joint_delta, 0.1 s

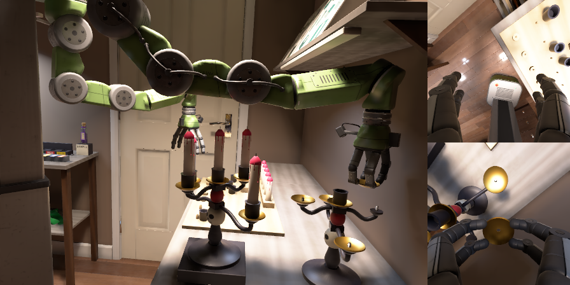R joints 40 43 30 27 44 -125 -1, 538 -582 1008, 1 0 -100, 100 7 1, 34, tips 19 -25 130, 18 24 129, -18 24 130, -18 -25 130. L joints -2 -4 73 35 132 131 -125, 546 180 966, 0 0 -100, 17 -99 0, 126, tips 18 74 147, 18 -74 147, -18 -74 147, -18 74 147. Torso joints 789. Base. Camera -201 -861 1217, 64 75 -17, 76 -65 4

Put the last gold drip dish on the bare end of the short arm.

R553536455499490510375485t500501500i500497499m500498500r500501499 L500501499499500499500500 B500500500
